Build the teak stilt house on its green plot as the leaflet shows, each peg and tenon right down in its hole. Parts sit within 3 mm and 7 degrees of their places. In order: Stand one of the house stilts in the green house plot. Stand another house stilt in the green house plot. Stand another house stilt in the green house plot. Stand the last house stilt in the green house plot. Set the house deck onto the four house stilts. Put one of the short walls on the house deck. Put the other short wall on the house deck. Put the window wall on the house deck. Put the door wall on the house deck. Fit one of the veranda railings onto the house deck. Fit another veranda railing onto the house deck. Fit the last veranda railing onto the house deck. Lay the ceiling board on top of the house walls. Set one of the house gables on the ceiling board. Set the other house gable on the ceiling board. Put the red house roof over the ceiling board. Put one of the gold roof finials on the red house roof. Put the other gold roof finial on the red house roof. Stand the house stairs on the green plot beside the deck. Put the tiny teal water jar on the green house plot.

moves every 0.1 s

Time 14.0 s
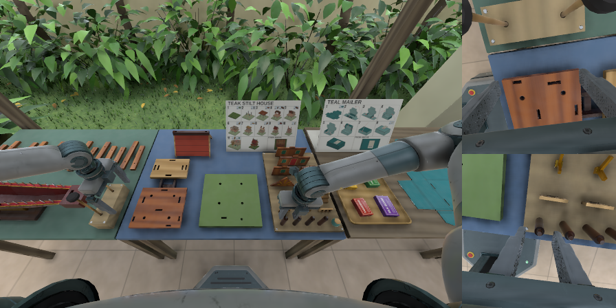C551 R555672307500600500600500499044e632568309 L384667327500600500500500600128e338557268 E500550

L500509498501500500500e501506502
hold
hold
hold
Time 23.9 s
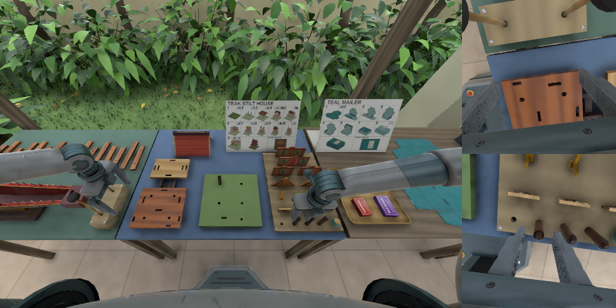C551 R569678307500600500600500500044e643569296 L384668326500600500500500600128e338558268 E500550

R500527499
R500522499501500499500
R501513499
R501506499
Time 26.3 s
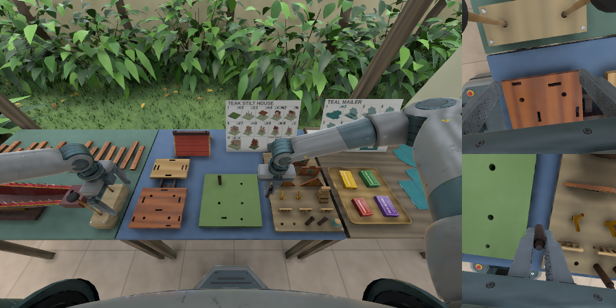C551 R538670335500600500600500500016e616565322 L384668326500600500500500600128e338558268 E500550

R448503545501501500500
R448506544
R451510542
R455515539501500501500
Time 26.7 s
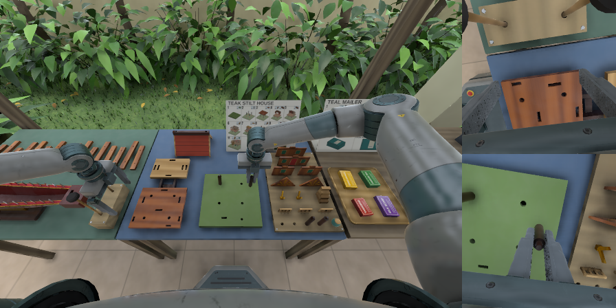C551 R520672350501600500600499499016e597568331 L384668326500600500500500600128e338558268 E500550

R466519530
R478520519
R490514509
R497507503
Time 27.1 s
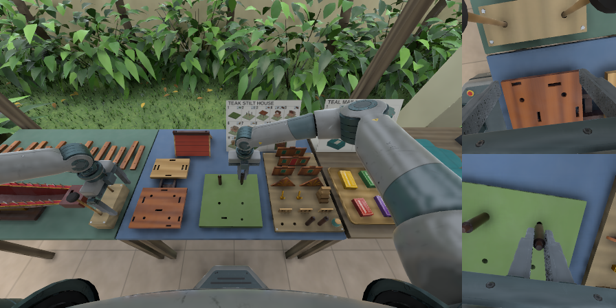C551 R513679356500600500600500499016e586574333 L384668326500600500500500600128e338558268 E500550

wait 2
R501499499
hold
R502500499
R502503499500501500500
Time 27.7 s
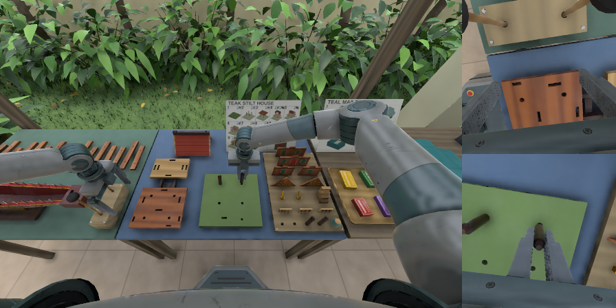C551 R513679357500600500600500499016e586574333 L384668326500600500500500600128e338558268 E500550

R502506499
R502509499
R501511499
R501511498
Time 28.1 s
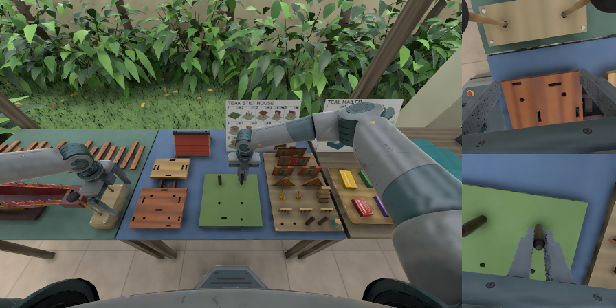C551 R513682357500600500600500498016e586576333 L384668326500600500500500600128e338558268 E500550

R501509498
R501505499
hold
hold
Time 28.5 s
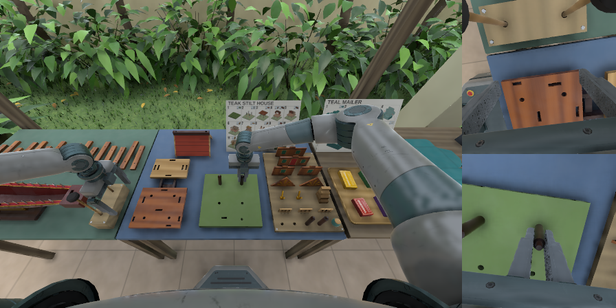C551 R513684357500600500600500498016e585578333 L384668326500600500500500600128e338558268 E500550

hold
R501501500500500500522
hold
hold
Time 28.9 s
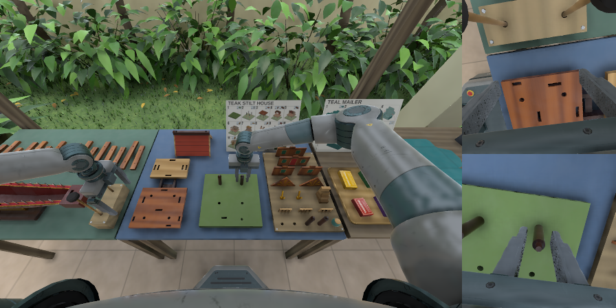C551 R513684357500600500600500498038e585578333 L384668326500600500500500600128e338558268 E500550

hold
R501496498
R501484499
R501471499
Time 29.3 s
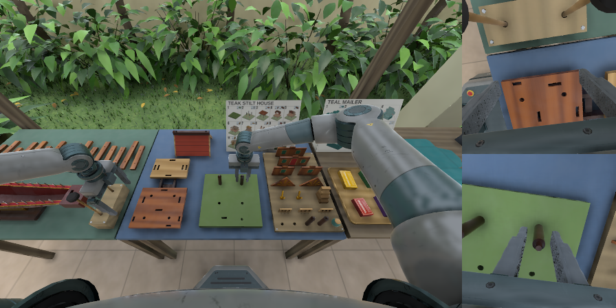C551 R513684357500600500600500498038e585577333 L384668326500600500500500600128e338558268 E500550

R503458498e509471503
R508455493
R521460485
R535470475
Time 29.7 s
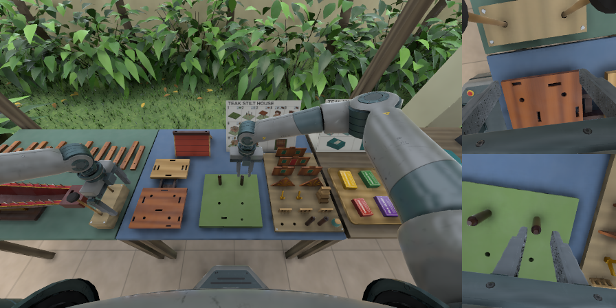C551 R515669355500600501600500499038e591567333 L384668326500600500500500600128e338558268 E500550

R548480466
R555488460
R558494458
R559497457499499500503
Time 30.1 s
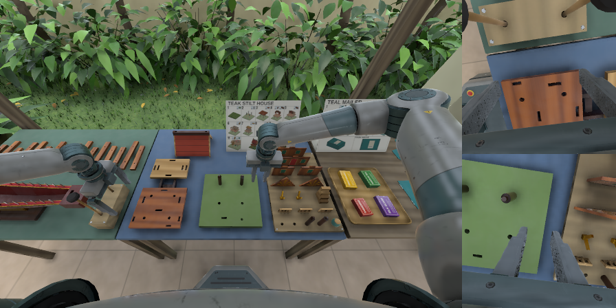C551 R530664345500600501600500498038e609563326 L384668326500600500501500600128e338558268 E500550

R559499457e556494466
R559500457e556494462
R559500457e555494458
R559500457e553495454
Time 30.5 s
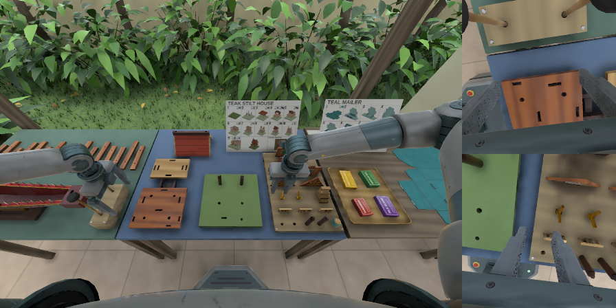C551 R549664331500600501600500499041e628561313 L384668326500600500500500600128e338558268 E500550

R560501457
R559503458500500500503
R557508459
R552513462
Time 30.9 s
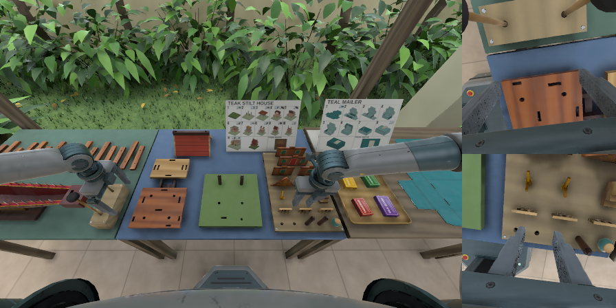C551 R571665315499600501600501499044e646561294 L384667326500600500500500600128e337558268 E500550

R540517471
R526519480e516513470
R513514490e507511485
R506507496e501509494
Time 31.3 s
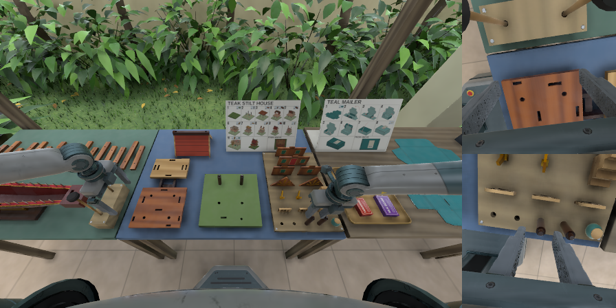C551 R582670308499600501600501499044e653564281 L384667327500600500500500600128e337558269 E500550

hold
hold
hold
R500508499
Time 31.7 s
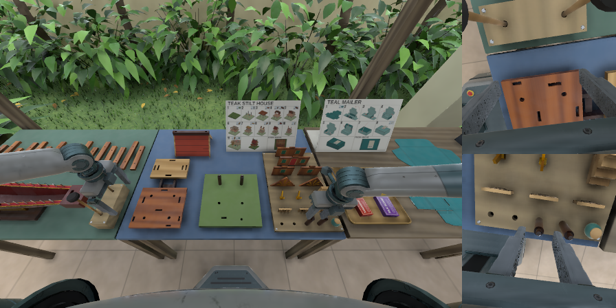C551 R583672307500600500600500499044e653565280 L384668326500600500500500600128e337558268 E500550

R500517499
R500526499500499500500
R500528499
R500526499
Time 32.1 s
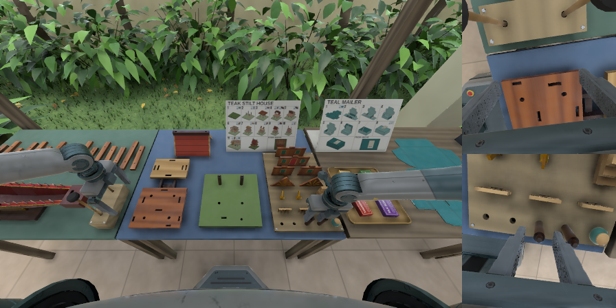C551 R583679307500600500600500500044e652569282 L384668327500600500500500600128e337558268 E500550

R501522500
R501514499
hold
R500501499
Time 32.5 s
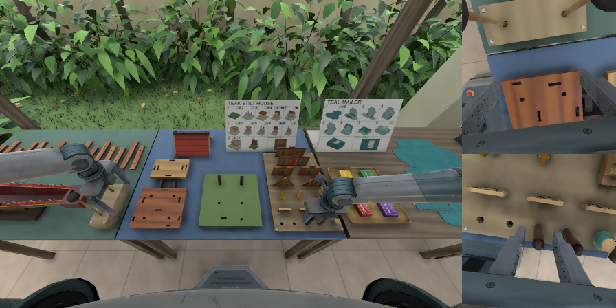C551 R583685307500600500600500500044e651572284 L384668326500600500500500600128e337558268 E500550

R500499499500500500460
R500499499500500500460
R500499499500500500460
R500500499500500500483
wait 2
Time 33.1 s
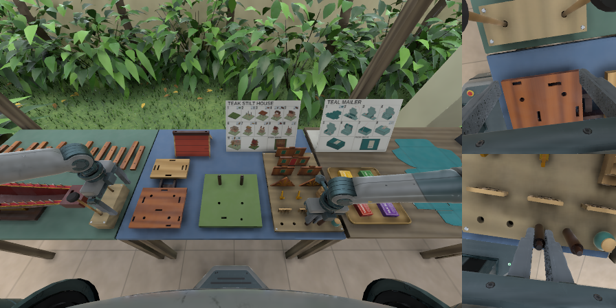C551 R583685307500600500600500500016e651572284 L384668327500600500500500600128e337558268 E500550

hold
hold
R500489499
R499479500
R490471502e499486506
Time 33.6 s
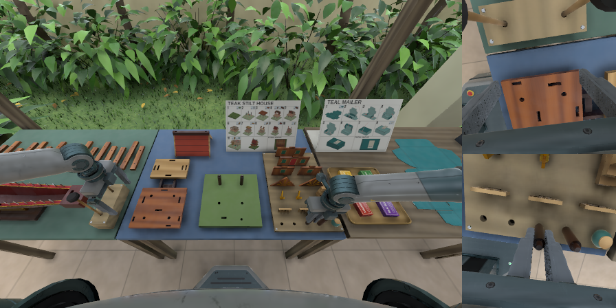C551 R582681307500600500600500500016e651571283 L384668326500600500500500600128e337558268 E500550

R479470504
R461474508
R447480512
R437488514
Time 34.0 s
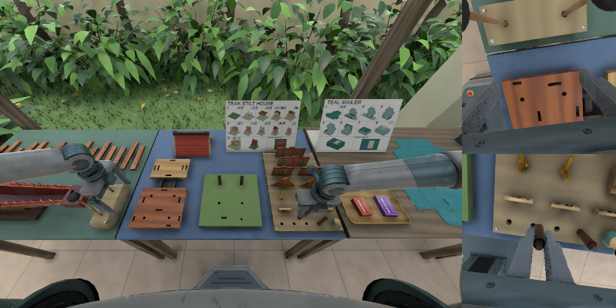C551 R569673311500600500600500500016e646569292 L384668327500600500500500600128e337558269 E500550

R433493515e447511560
R432497515e444512557
R432498515e440512553
R433499514e439512547
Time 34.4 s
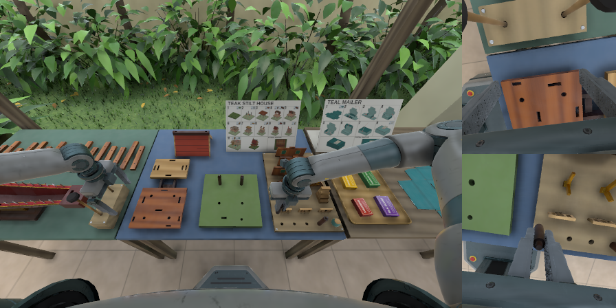C551 R546672316500600500600500500016e628573312 L384668326500600500500500600128e338558268 E500550

R433499515
R433499515
R432498515
R432498515501501501500
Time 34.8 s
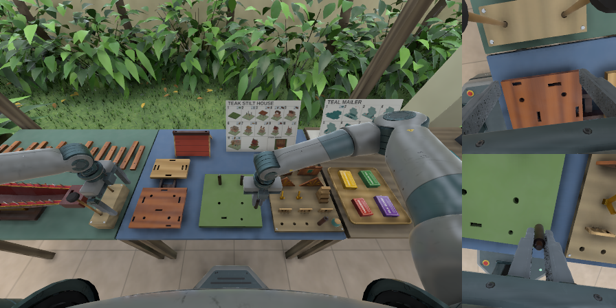C551 R526672321500600500600500500016e606576325 L384668326500600500500500600128e338558268 E500550

R433499515
R433500515
R434502514
R436507514e436508512
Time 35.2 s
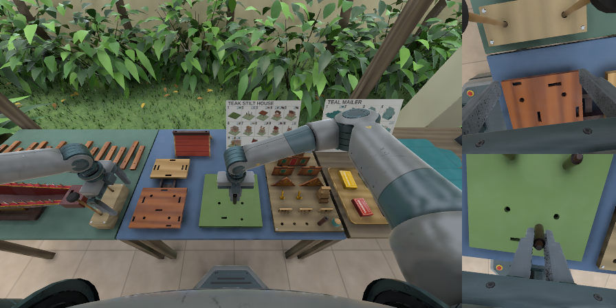C551 R501672327500600500600500499016e584580333 L384668326500600500500500600128e338558268 E500550

R442512513
R456516510
R472518506
R487513502
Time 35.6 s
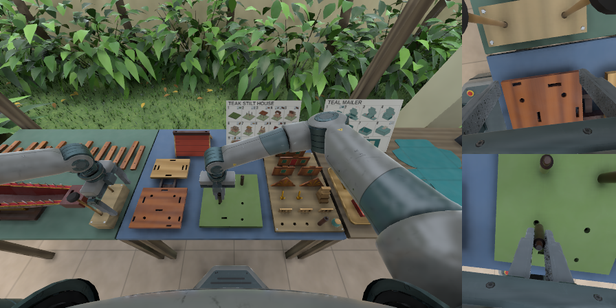C551 R486678330500600500600500499016e568584334 L384668326500600500500500600128e338558268 E500550

hold
R500501500
R501500500500500500500
hold
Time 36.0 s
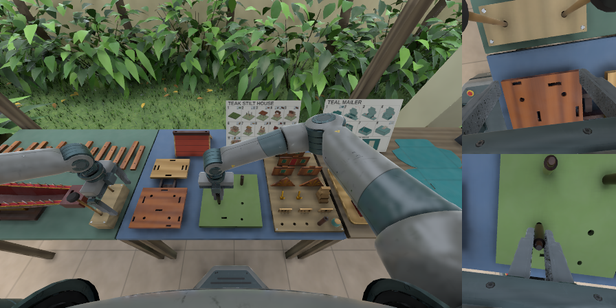C551 R485679331500600500600500499016e566585334 L384668326500600500501500600128e338558268 E500550

hold
R501502499
R501505498
R501508498
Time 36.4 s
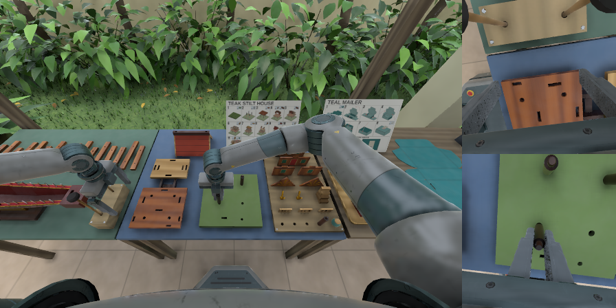C551 R485680331500600500600500499016e566585334 L384668326500600500500500600128e338558268 E500550

R501510499
R501511499
R501510499
R500507499
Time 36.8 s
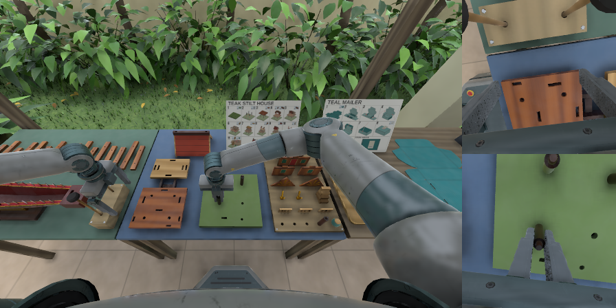C551 R485684331500600500600500499016e566588333 L384668326500600500500500600128e338558268 E500550

hold
hold
L501499499
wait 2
R500501499500500500522
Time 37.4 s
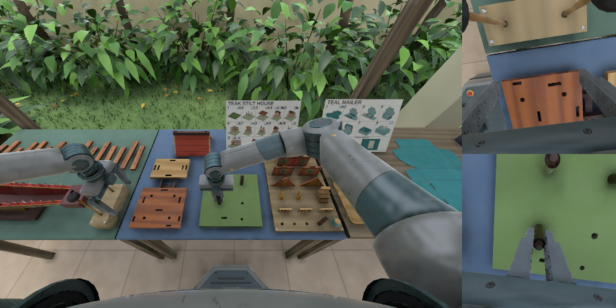C551 R485684331500600500600500499016e565588333 L384668326500600500500500600128e338558268 E500550

hold
hold
R501499499
R501492499
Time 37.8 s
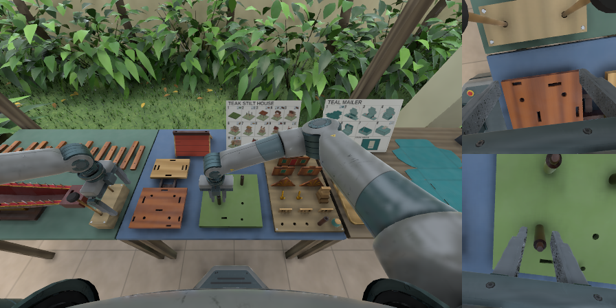C551 R485685331500600500600500499038e565588333 L384668326500600500500500600128e338558268 E500550

R501479499
R502466499
R504457499
R514457496
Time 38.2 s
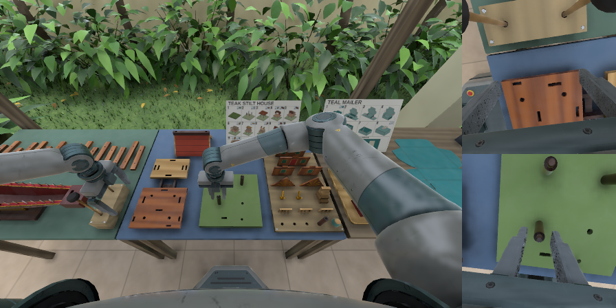C551 R485677331500600500600500499038e567583335 L384668326500600500500500600128e338558268 E500550

R527463493
R544474490
R556483487
R564490486
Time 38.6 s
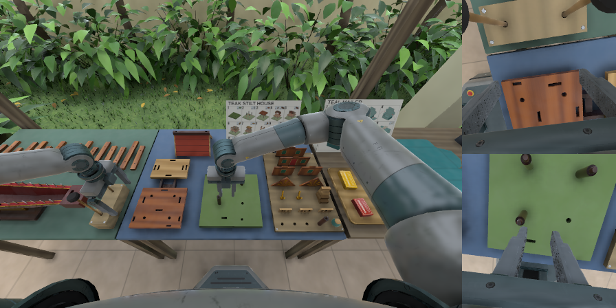C551 R498665328500600501600500499038e580576335 L384668326500600500500500600128e338558268 E500550

R567495485
R567498485
R567499485
R567499485
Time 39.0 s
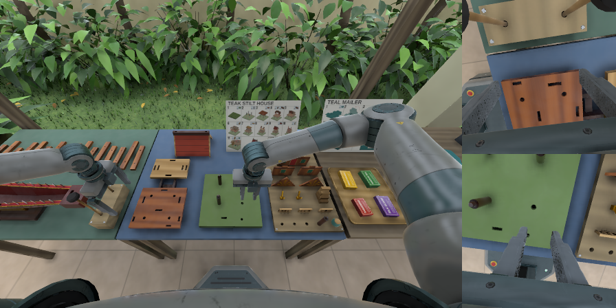C551 R520664323500600500600500499038e601573328 L384668326500600500501500600128e338558268 E500550

R567500485e563489469
R567500485500500500503
R568500485
R568499485
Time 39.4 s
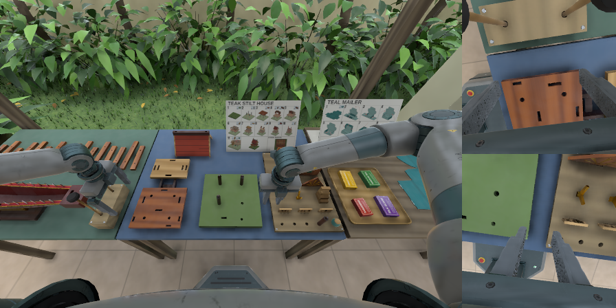C551 R542664319499600501600501499041e623570316 L384668326500600500500500600128e338558268 E500550

R568499485
R567500484e553487447
R567500485e550486443
R567501485500500499503e547486440
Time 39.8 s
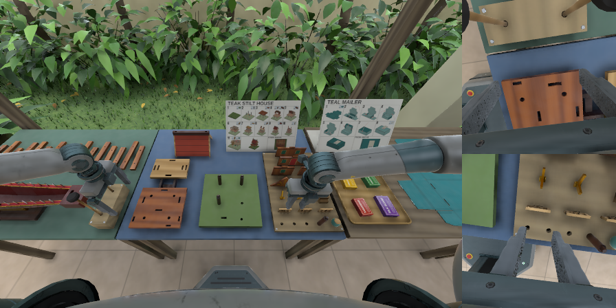C551 R565664314500600500600500499041e642566297 L384668326500600500500500600128e337558268 E500550

R567502485e544487436
R565506485
R562511486
R551515489
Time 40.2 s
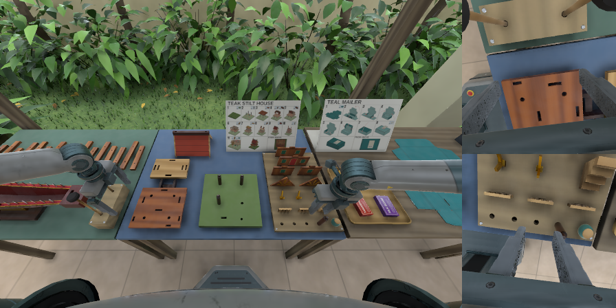C551 R587666309500600500600500499044e656562276 L384668326500600500500500600128e337558268 E500550

R536518491
R521516495
R510510497
hold
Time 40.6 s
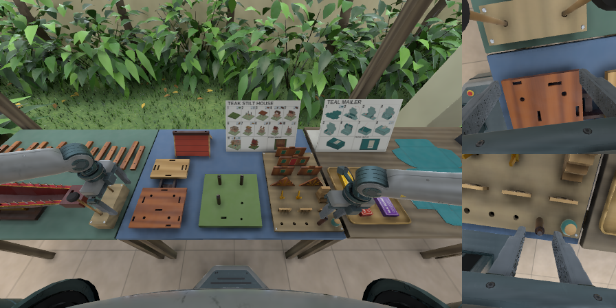C551 R596672307500600500600500499044e659563267 L384668327500600500500500600128e337558268 E500550

R500500499500500500500
hold
R500499499
hold
R500501499
R500508499
